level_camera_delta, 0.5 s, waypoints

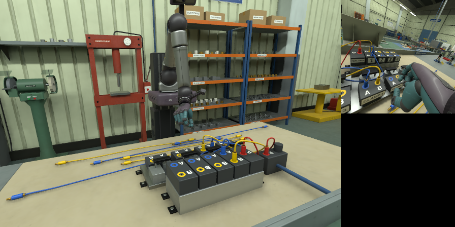R 81 269 768, 21 86 -46, -44 -34 -83, 10, tips 18 29 107, 17 65 108, 7 43 74, -10 40 66, -21 39 60. Base. Camera 1212, -1 25 97, 100 3 0

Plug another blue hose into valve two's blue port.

R470520548523468562501t500500500i500500500m500500500r500500500l500500500 B500500500
